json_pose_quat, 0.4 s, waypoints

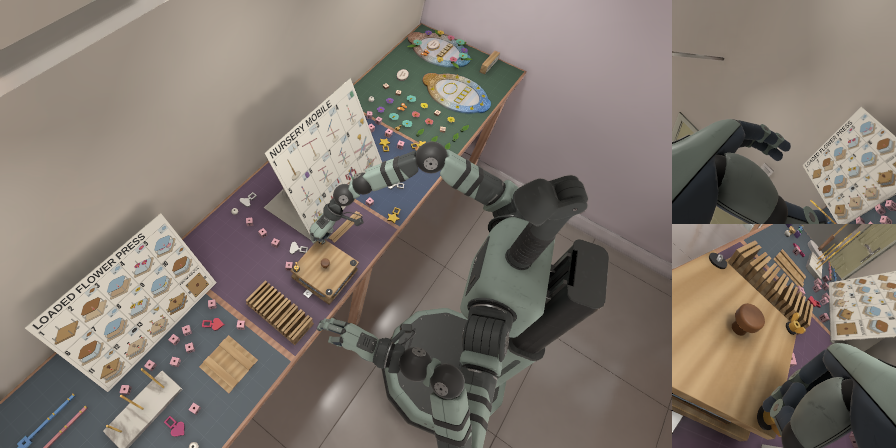R 604 -15 78, -1 0 -100, 50 87 0, 0, tips 18 36 68, 16 33 102, 5 37 62, -9 34 56. L 419 369 387, 71 0 -70, -70 -1 -71, 63, tips 12 -1 105, 20 -77 105, 5 -77 106, -8 -34 55. Base. Camera 324 703 1407, 17 -51 -84, -93 -37 4
{"right": {"position": [0.604, -0.015, 0.078], "rotation": [0.004, -0.259, -0.966, 0.001], "gripper": 0.000, "thumb": [0.018, 0.036, 0.068], "index": [0.016, 0.033, 0.102], "middle": [0.005, 0.037, 0.062], "ring": [-0.009, 0.034, 0.056]}, "left": {"position": [0.419, 0.369, 0.387], "rotation": [0.271, -0.655, 0.650, -0.272], "gripper": 0.063, "thumb": [0.012, -0.001, 0.105], "index": [0.020, -0.077, 0.105], "middle": [0.005, -0.077, 0.106], "ring": [-0.008, -0.034, 0.055]}, "base": [0.000, 0.000, 0.000]}

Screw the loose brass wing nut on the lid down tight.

{"right": {"position": [0.596, -0.023, 0.079], "rotation": [0.001, -0.109, -0.994, 0.001], "thumb": [0.018, 0.037, 0.068], "index": [0.012, 0.052, 0.107], "middle": [0.005, 0.037, 0.063]}, "left": {"position": [0.422, 0.370, 0.386], "rotation": [0.270, -0.656, 0.651, -0.272], "thumb": [0.013, -0.001, 0.105], "index": [0.020, -0.076, 0.105], "ring": [-0.008, -0.034, 0.056]}, "base": [0.000, 0.000, 0.001]}
